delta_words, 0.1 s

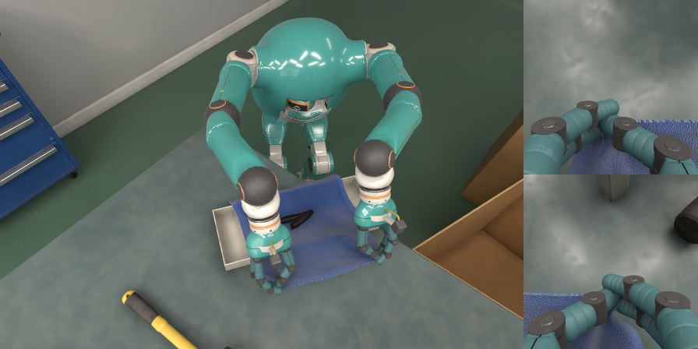R 28 675 216, 17 85 -49, -96 3 -28, 0, tips 0 0 144, 12 1 145, -12 11 146. L 249 674 279, 15 86 -50, -95 -1 -31, 0, tips 0 -2 143, 12 -1 145, -12 -14 145. Camera 773, -1 80 60, 100 1 0

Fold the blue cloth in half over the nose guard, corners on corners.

R right 1 up 13 near 2 tipnear 1t500523484i500480488m500477489 L right 1 up 13 near 1 tipaway 0t500478484i500520488m500520491
